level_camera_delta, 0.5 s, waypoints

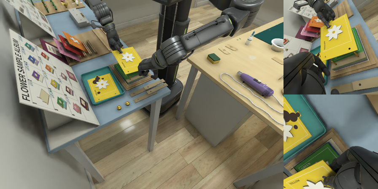R -105 466 667, 63 31 -71, -17 95 26, 0, tips 12 36 104, 20 43 106, 4 45 105, -8 35 47, -18 35 42. L 29 466 490, 0 100 0, 84 0 -55, 17, tips 14 -19 91, 14 -60 92, 5 -37 62, -9 -33 56, -18 -33 50. Base. Camera 1368, 1 77 64, 100 -1 0

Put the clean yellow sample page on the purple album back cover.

R502508498504500496500t507534478i495481489m499485490r500500500l500500500 L500500500500500500501t499500500i500499500m500500500r500500500l500500500 B500500500
